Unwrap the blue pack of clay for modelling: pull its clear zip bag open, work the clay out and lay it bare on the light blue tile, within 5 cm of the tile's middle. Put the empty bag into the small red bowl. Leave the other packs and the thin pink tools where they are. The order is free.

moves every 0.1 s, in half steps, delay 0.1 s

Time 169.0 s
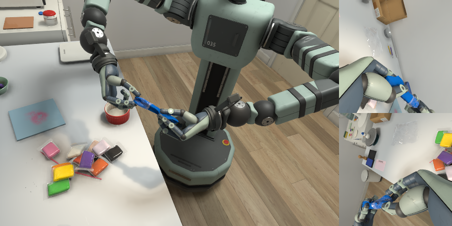C544 R486595355588503452466574443010t512522606i521545606m506545606r491534555e455553462 L506597343407471524536449578000t516470604i515459605m502460604r491464547e625575364

Rt501508498i499495498m500497498
Rt502520495i497491497m499493496r500500499
Rt503530489i495487494m498488492r500500497
Rt504535485i495486493m498485491
hold
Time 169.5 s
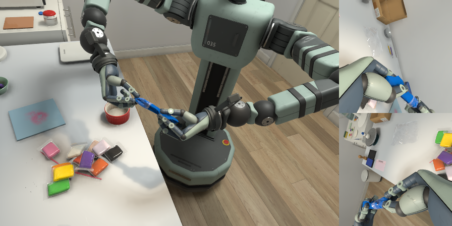C544 R486595355588503452466574443000t514530604i519535603m506543606r491534553e455553462 L506597343407471524536449578000t516470604i515459605m502460604r491464547e625576364

Rt502528487i497493497r500500498
Rm498484491r500500498
Ri497492496r500500498
Rt504527487i498491495r500500498
Rr500501498
Rr500501498
Rm498483490r500501498
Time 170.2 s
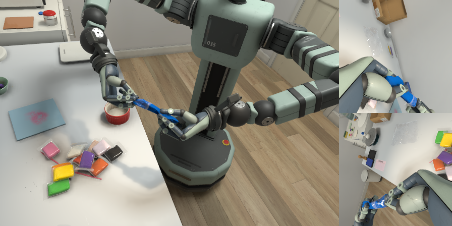C544 R486595355588503452466574443000t512531604i518535603m506543606r491535549e455553462 L506597343407471524536449578000t516470604i515459605m502460604r491464547e624575364

Rt503522490i499496497m498488492r500500499
Rt501507497i502510503m500501497r500499503
Rt500491500i502521503m500514499r500499507
Rt499487500i501520502m498515499r500499507
Rt500485501i501518500m498513499
Rt500492501i498516499m499509499
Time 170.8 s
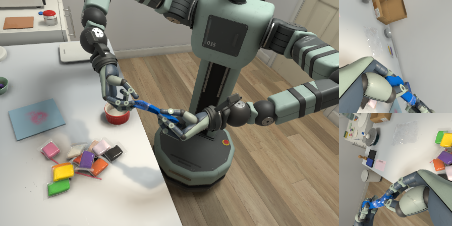C544 R486595355588503452466574443019t512523604i521553605m505557605r491534555e455553462 L506597343407471523536449578000t516470604i515459605m502460604r491464547e624575364

Rt500498500i499507500m500502500
Ri499501500
Ri500497501m500498501
hold
Rm500499500
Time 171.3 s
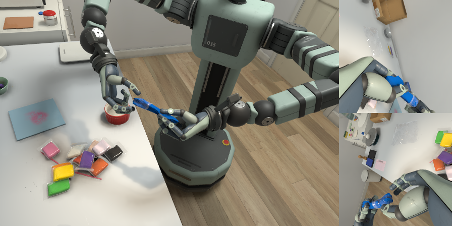C544 R486595355588503452466574443028t512519604i519560606m505560605r491534555e455553462 L506597343407471524536449578000t516470604i515459605m502460604r491464547e624575364

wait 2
R511500498
R525502493
R522502494
R511500498
hold
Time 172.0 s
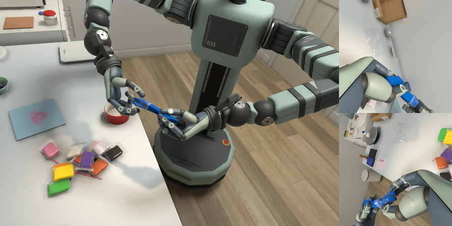C544 R489596353588503452466574443028t512519604i519560606m505560605r491534555e456552460 L506597343407471524536449578000t516470604i515459605m502460604r491464547e624575364

hold
Rt500499501i500499500
Rt500503501i500495500m500496500
Rt500504500i500494500m500495500
Rt500506500i500494500m500495500
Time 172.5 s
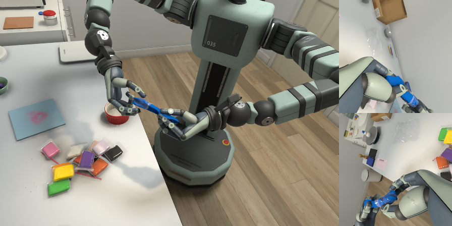C544 R489596353588503452466574443023t512521605i519556606m505557605r491534555e456552460 L506597343407471524536449578000t516470604i515459605m502460604r491464547e624575364

Rt500506500i500494500m500495500
Ri500494500m500495500
Rt500506499i500493499m500495500
Rt501508499i500492499m500495500
Ri500491499m500495500
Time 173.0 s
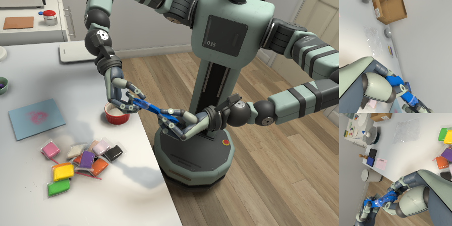C544 R489596353588503452466574443015t512524605i521551606m505550606r491534555e456552460 L506597343407471524536449578000t516470604i515459605m502460604r491464547e624575364

Rt501503499i499497499m500495500
Rm500494499
Rm500493499
Rm500493499
Rt501507499i500496499m500498499
Rt501519495i499491497m500493496r500500499
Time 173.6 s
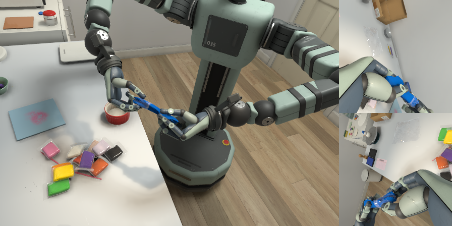C544 R489596353588503452466574443014t513521605i520550606m505545607r491534555e456552460 L506597343407471524536449578000t516470604i515459605m502460604r491464547e625575364

Rt503529490i498486495m499489493r500500497
Rt503533486i497484493m499486491
Rm498486492
Ri496487494r500500498
Rr500500498
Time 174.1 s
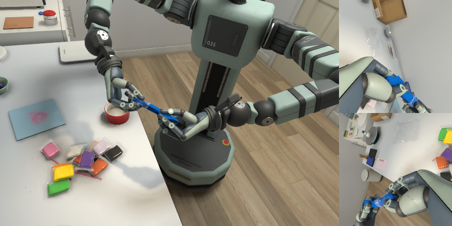C544 R489596353588504452466574443005t513527604i522545604m506545605r491534552e456552460 L506597343407471523536449578000t516470604i515459605m502460604r491464547e624575364

Ri495488495r500500498
Rt503528487m497486492r500500498
Rr500500498
Rt503528487i496487494r500501498
Rt503528488m498486493
Rt502520492i497493497m499493496r500500501
Rt500504498i499505500m500506499r500499504
Rt499492500i499512500m500514500r500499505
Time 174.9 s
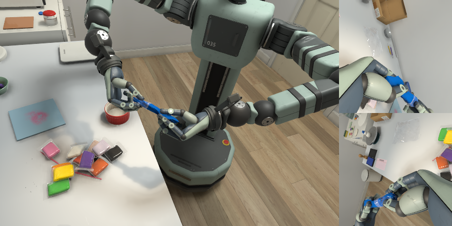C544 R489596353588503452466574443007t514528604i521548605m505546605r492534550e456552460 L506597343407471524536449578000t516470604i515459605m502460604r491464547e624575364

Rt499490500i499512500m500515500r500500505
Rt499489501i499511500m500512501
Rt500495500i499505500m500505500r500500502
R502498501t500499500i500501500m500501500
Rm500499500
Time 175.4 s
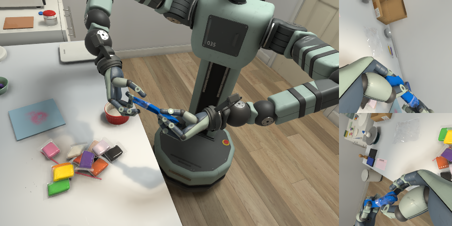C544 R489596353588503452466574443029t513519604i520560605m505560605r492534555e456552460 L506597343407471524536449578000t516470604i515459605m502460604r491464547e624575364

Ri500499500
Ri500499500m500499500
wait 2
R491498513t500503500i500497500m500497500
R478498524i500499500m500498500
R483496520t501512498i500494499m500494498r500500498
R494498508t500501500i500499500m500499500r500501500
Rt500505499i500497499m500497499
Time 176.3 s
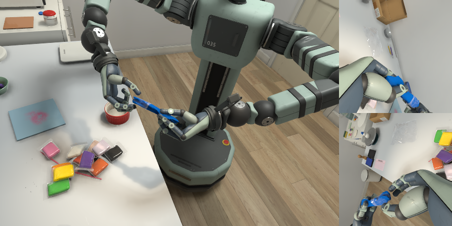C544 R486596356588503452466574443018t513525604i520556605m505556604r492534554e455552463 L506597343407471524536449578000t516470604i515459605m502460604r491464547e624575364

Rt499496501i500501501m500501501r500500501
Rt500497501
Rt500499501i500499501m500499501
Rt500504500i500495500m500496500
Rt500505500i500494500m500495500
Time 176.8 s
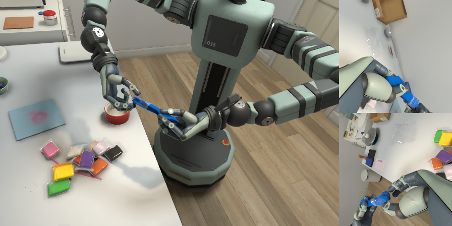C544 R486596356588503452466574443018t513524605i520554606m505554605r492534555e455553463 L506597343407471524536449578000t516470604i515459605m502460604r491464547e624575364

Rt500505500i500494500m500495500
Rt500504500i500494500m500495500
Rt500505500i500493499m500495500
Rt500506500i500492499m500495500
Rt500507500i499491499m500495500
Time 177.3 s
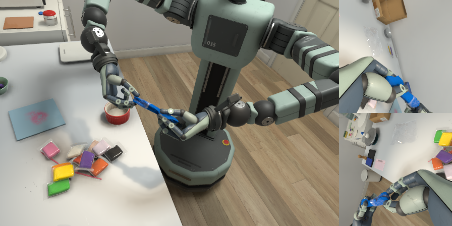C544 R486596356588503452466574443008t512528605i521549607m505547605r492534555e455553463 L506597343407471524536449578000t516470604i515459605m502460604r491464547e624575364

Rt501508499i499493499m500495500
Rt501504499i498496499m500494500
Rm500494500
Rt502511497i498491497m500498498
Rt503522493i497487496m499495496r500500498
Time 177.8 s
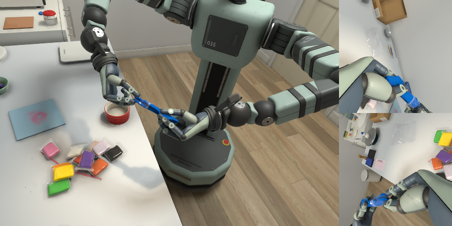C544 R486596356588503452466574443002t511527606i520545606m506540606r492534555e455553463 L506597343407471524536449578000t516470604i515459605m502460604r491464547e625576364

Rt504531487i496484493m499492493
Rt505532486i495484493m499491494r500500497 Lt499481493
hold
Rt505528487r500500498
Rr500500498
Rr500500498
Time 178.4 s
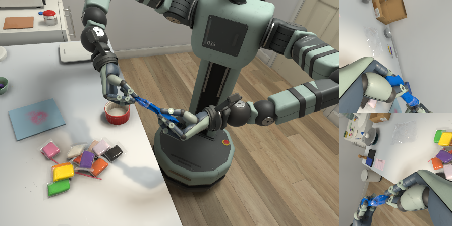C544 R486596356588503452466574443000t511535605i522544606m504537603r492534550e455553463 L506597343407471524536449578000t515470604i515459605m502460604r491464547e624576364

R500498500r500500498
R496498502r500500498
R494498505r500501498
R490498507r500501498
R491498509
R491498509r500501499
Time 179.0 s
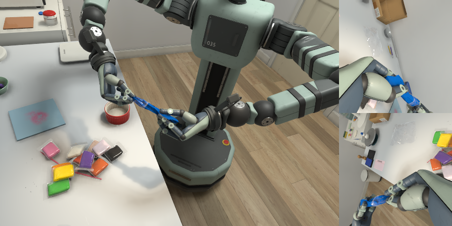C544 R484596357588503452466574443000t511536604i522544606m504538603r492535548e454553464 L506597343407471524536449578000t515471604i515459605m502460604r491464547e624576364

R493498507
Rr500501499
hold
hold
R496498505
R493498507
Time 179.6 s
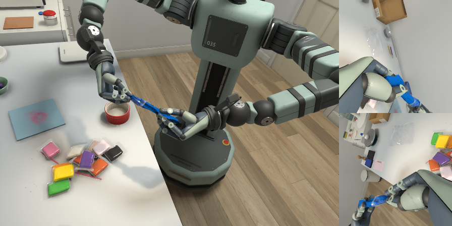C544 R483596358588503452466574443000t511536604i522544606m504538603r492536547e454553465 L506597343407471524536449578000t515471604i515459605m502460605r491464547e624575364

R491498509
R490498507
R490498507
R490498507
hold
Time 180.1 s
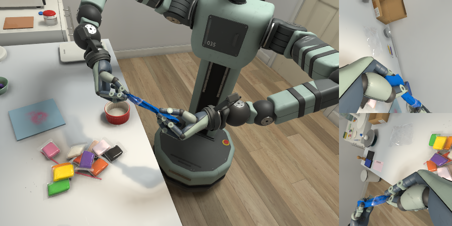C544 R481596359588503452466574443000t511536604i522544606m504538603r492536547e454553467 L506597343407471524536449578000t515471604i515459605m502460605r491464547e624575364

hold
hold
Rt506532481i492481490m500489493 Lt501472486i500515493m502511492
Rt506533480i492480490 Lt502467482i499518491m502514490
Rt506533479m499488492 Lt502467481m501515490
Lt502466481m499515490
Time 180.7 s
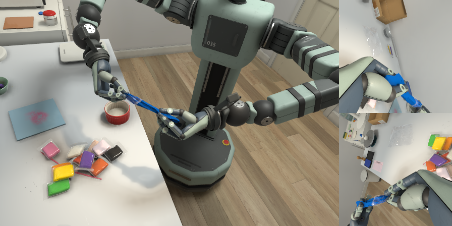C544 R480596359588503452466574443000t512537604i522544606m505537603r492536547e454553467 L506597343407471524536449578000t516470604i519460605m505461604r491464547e624575364

Li494517490
Lm498515490
R498498503 L507498497t501466481
R487498511 L519500491i493517491
R477498518 L528500485
R481498516 L524500488
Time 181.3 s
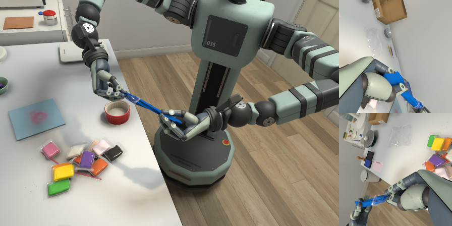C544 R478595361588503452466574443000t512537604i522544606m505537603r492536547e453554468 L508597342407471524536449578000t517470604i520461605m505462604r491464547e626575364

R489498509i491479489 Lt501465481m498515490
L509500494
hold
Lt501465480m498515489
R491498506 L512500494i492517490
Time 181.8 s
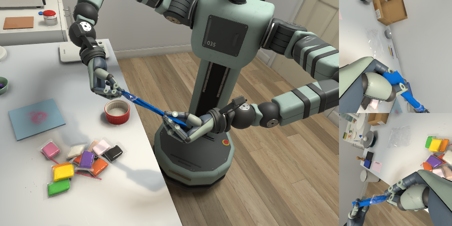C544 R477595362588503452466574443000t512538604i522543606m505537603r492536547e453554469 L509597341407471524536449578000t517470604i520461605m505463605r491464547e627575364

R479498515 L525500486
R474498519 L530500482
Rt505532480i493484491 L522500486t501465480i492517491
Ri495487493
R502498501
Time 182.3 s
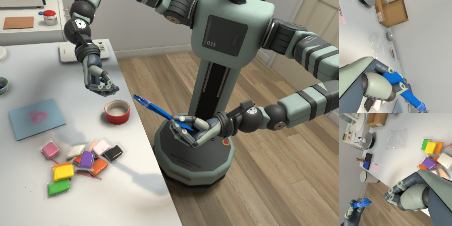C544 R473595364588503452466574443000t513538604i519537604m505538603r492536547e452554471 L513597339407471524536449578000t517469604i521460605m505464604r491464547e630576365

Rt503524487i497492496m499492495
Rt503520490i498494497m499494497r500500501
Rt503522489i498492496m499493496
Rt504525486i498488494m499491495
Rt502514493i498496498m498496498r500501498
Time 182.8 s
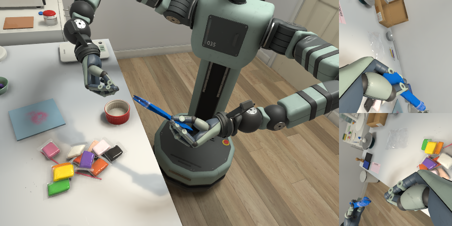C544 R473595364588503452466574443000t512538604i519538604m505538603r492536548e452554472 L513597339407471524536449578000t517469604i521460605m505464604r491464547e630576365

Rt501503498i500502500m499502501r500501498
Rt501506497i501500500m499500501
Rt501500499i501502501m501502502
Rr500499502
Rm500502501r500498503
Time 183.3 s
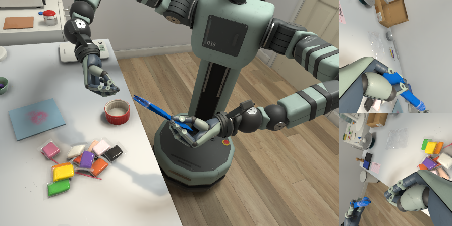C544 R473595364588503452466574443000t513538603i521542605m504540604r492537546e452554472 L513597339407471524536449578000t517469604i521460605m505465604r491464547e630576365

Rr500498504
hold
Rr500500502
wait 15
Ri500499500
Rt499498500i501502500m500502500r500500501
Rt499489501i502509501m500509501r500499503
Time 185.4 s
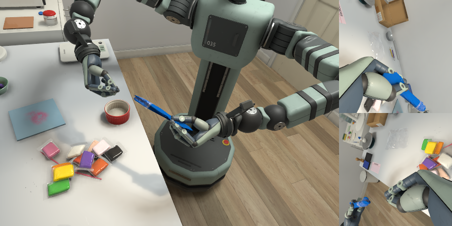C544 R473595364588503452466574443000t513538602i521542605m504541605r492535550e452554472 L513597339407471524536449578000t518469604i521460605m505465603r491464547e630576365

Rt499481501i501516501m500516501r500499504
Rt500481501i501517501m500517501r500499504
Rt500488501i500512500m501512501
Ri498505499m501506500
Rt500499500m501502500
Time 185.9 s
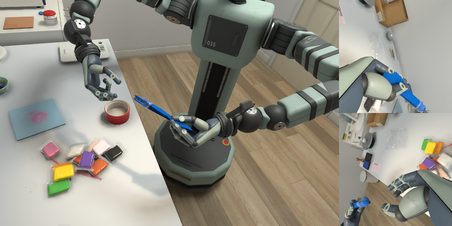C544 R473595364588503452466574443029t512518604i523560606m504559606r492534555e452554472 L513597339407471524536449578000t518469604i521460605m505465603r491464547e630576365

hold
hold
Rt500501501i499499500m501499500
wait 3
R512496494 L494498505
R522494486 L485498511
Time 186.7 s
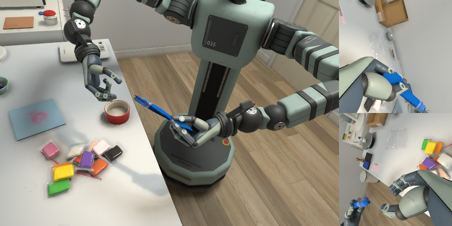C544 R474595364588503452466574443028t512519605i520559606m506560606r492534555e452554471 L512597339407471524536449578000t518469604i521460605m505465603r491464547e629576365

R524494483 L481498513
R524492483 L482500512
R524492483 L483498513
R523492485 L483498513
R516494492
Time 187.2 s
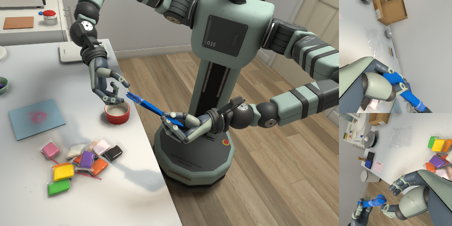C544 R480593359588503452466574443028t512519605i520559606m506560606r492534555e454553466 L507597342407471524536449578000t518469604i521460605m505465603r491464547e625575364

hold
L502498501
hold
R502498501t500503500i500498500m500497500
Rt500506500i500494500m500494500
Rt500506500
Rt500506500i500494500m500494500
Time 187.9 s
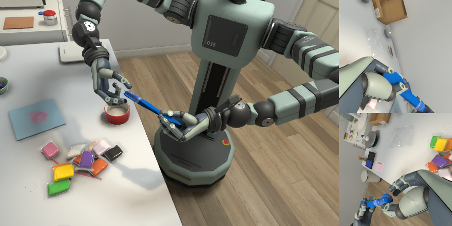C544 R480593358588503452466574443020t512523605i520556606m506556606r492534555e454552466 L506597342407471524536449578000t518469604i521460605m505465603r491464547e624575364

Rt500506500i500494500m500494500
Rt500506500i500494500m500494500
Rt500506500i500494500m500494500
Rt500506499i500493499m500494499
Rt500508499i500492499m500493499
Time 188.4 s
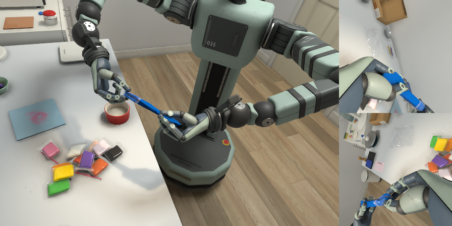C544 R480593358588503452466574443007t512529606i520549606m506548606r492534555e454552466 L506597342407471524536449578000t518469604i521460605m505465603r491464547e624575364

Rt500504499i500492499m500492499
Ri499492499m499492499
Rt501512497i498494498m499494497
Rt502528490i496489496m498488493r500500498
Rt505539480i495484492m498483488
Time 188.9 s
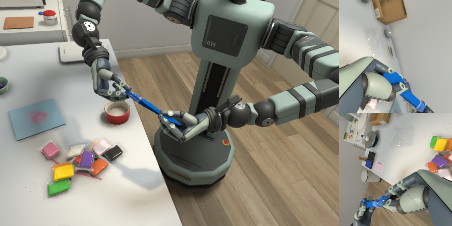C544 R480593358588503452466574443003t513528606i521543606m506544607r492534555e454552466 L506597342407471524536449578000t518469604i521460605m505465603r491464547e624575364

Rt505541477i494481490m498481487r500500497
Rm498481487
Rr500500498 Lm498512491
Rr500500498
Rr500500498
Rr500500498
R499498504r500500498 L506500499
R494496508r500501498 L511500495
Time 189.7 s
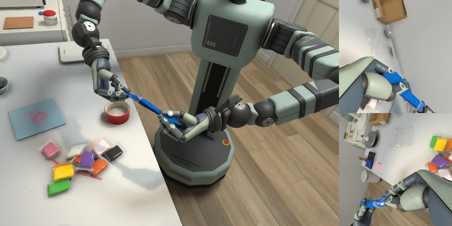C544 R480593358588503452466574443000t513532605i520543606m506543606r492534550e454552466 L506597342407471524536449578000t518469604i521460605m505465603r491464547e624575364

R487496511r500501498 L516502492
R483494513 L520502490
R483494513r500501499 L521502488
R482496514r500501499 L522502486
R483498513 L519502487
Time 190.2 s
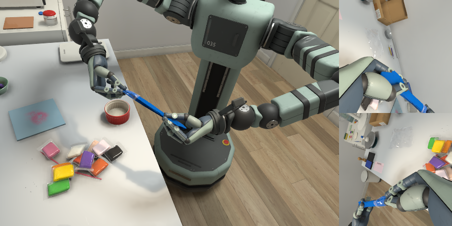C544 R478592360588503452466574442000t513533605i520541605m506544606r492535548e454553469 L509597341407471524536449578000t517469604i521460605m505465604r491464547e627576364

R487498508r500501499 L514502491t501465480
Ri496489494
hold
hold
Rm498479487
hold
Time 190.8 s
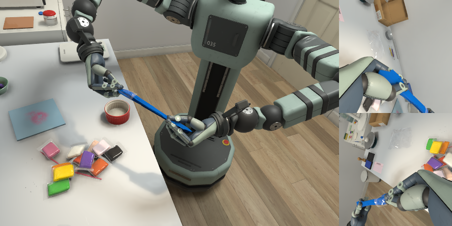C544 R476592361588503452466574443000t512536604i519536603m505545606r492536547e453553469 L511598339407471524536449578000t517468604i521461605m505466603r491464547e628576365

Rm498479487
hold
hold
hold
hold
hold
Lm498512491
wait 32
R489498509 L515500493
R479496515 L524502488
R472494519 L530504482
R472494519t506534479m498477486 L532504479
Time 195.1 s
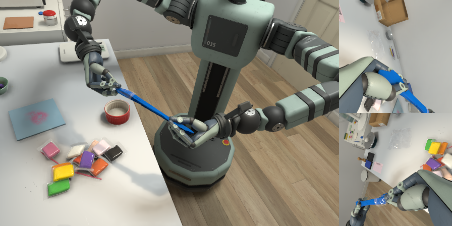C544 R474592363588503452466574442000t512537604i519536603m505547608r492536547e453553471 L513598338407471524536449578000t517469604i521460605m505466603r491464547e630576365

R481496513m498476485 L523504485
hold
Ri495488493
hold
hold
hold
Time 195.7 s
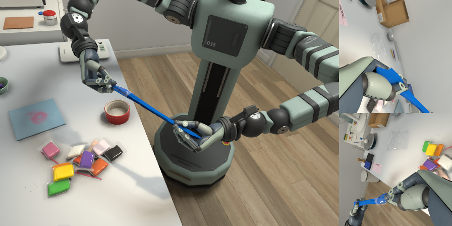C544 R472591364588503452466574442000t512538604i519536603m505547608r492536547e453553472 L515599337407471524536449578000t517468604i521460605m504467603r491464547e631576365

hold
hold
hold
hold
hold
hold
hold
hold
L508500496
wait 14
R504500498 L502500501
R511502491 L494498505
R517504490 L491496509
R518504488 L489496509
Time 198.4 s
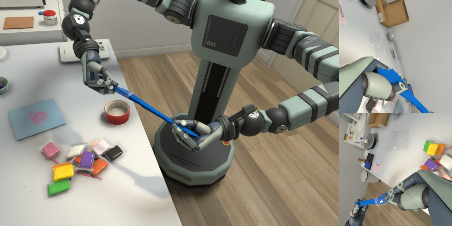C544 R474592363588503452466574443000t512538604i519536603m505547608r492536547e453553470 L513598337407471524536449578000t517468604i521459605m504467603r491464547e630576365

R521502488 L486496512
R520502490 L489496512
R514502495 L493496510
hold
hold
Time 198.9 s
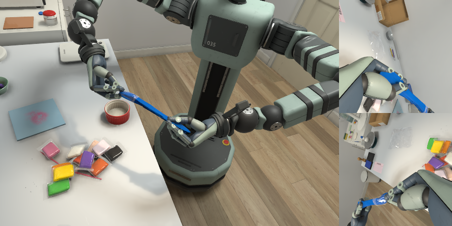C544 R477593360588503452466574443000t512538604i519536603m505547608r492536547e454553468 L511598339407471523536449578000t517467604i521459605m504468602r491464547e628576365

hold
Rt505529483i496491495m498479487r500500501
Rt503512493i500504500m500492493r500499504
Rt501490500i502518503m500508498r500497506
Rt501481501i501521502m500513498r500499506
Rt501478501i501516501m499512498r500499505
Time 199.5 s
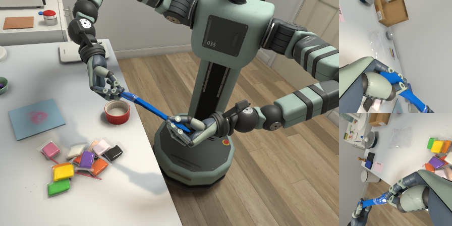C544 R478593360588503452466574443008t513531604i520549605m506553606r492534552e454553468 L510598339407471524536449578000t517467604i521459605m504468602r491464547e628576365

Rt500482500i499511500m500508499
Rt500494500i499505500m500502500r500499502
Rt500500501
Rt500503500
Rt500503500
hold
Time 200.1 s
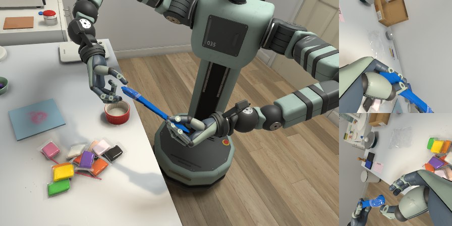C544 R477593360588503452466574443028t513519604i519560605m505560605r492533555e454553468 L510598339407471524536449578000t518467604i521459605m504469602r491464547e628576365

hold
Rt499499500i500502500m500499499
Rt499493501i499509501m499492495
Rt500483501i497519501m499480480
Rt500475500i496522500m499480468
Rt500477498i495520497m501487468
Ri496512497m501495480
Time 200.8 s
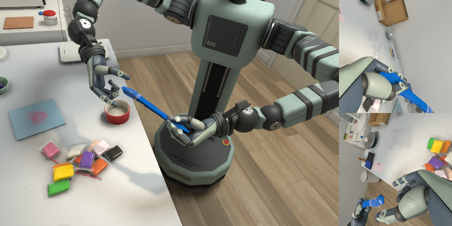C544 R477593360588503452466574443053t512496605i516584606m505538574r492533555e454553468 L510598339407471524536449578000t518467604i521459605m504469602r491464547e628576365

Rt500494498i497505498
Rm500499495
Rm500500496
R508500503500504497500t500507501i500496501
R515504506496510492500t500511501i500492501
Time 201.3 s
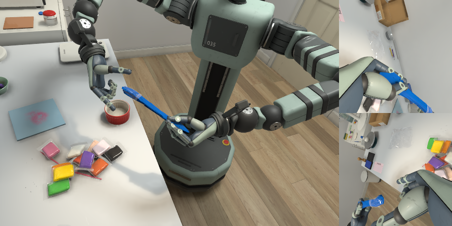C544 R478593360587503451466575443059t512491603i513588604m505537563r492533555e454553468 L510598339407471524536449578000t518467604i521459605m504469601r491464547e628576365

R521506508492516487500t500513501i500490501
R525508510491518486500t500512500i500490500
R523506506493514490500t500511500i500490500
R517502500t500511500i500489500
R514500495t500512500i500489500
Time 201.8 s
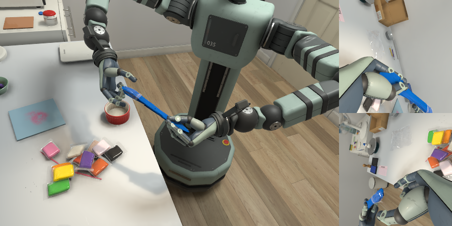C544 R483594361580492441466574443032t512510604i513571605m505537563r492533555e451556472 L510598339407471524536449578000t518467604i521459605m504469601r491464547e628576365

R515500493t500511500i500489500
R512498497t500508500i500489500
R507498500t500499500i500497500
Rt501511497i501486497m500500498r500501499
Rt501500500i500499500m500500499r500501500
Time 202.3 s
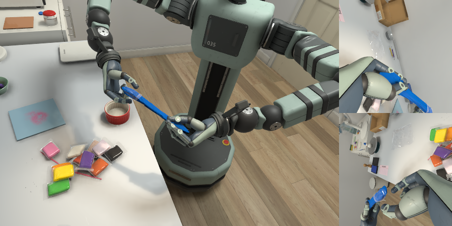C544 R485594360580492441466574443015t512520604i513558605m505536562r492534555e452556470 L510598339407471524536449578000t518467604i521459605m504469601r491464547e628576365

Rt500503500i499498500
Rt500504499i500496499
Rt502519494i503481494m500500498r500500498
R506498499t500499501i500500501m500500501r500499500
R510498497t500502500i500499500m500500501
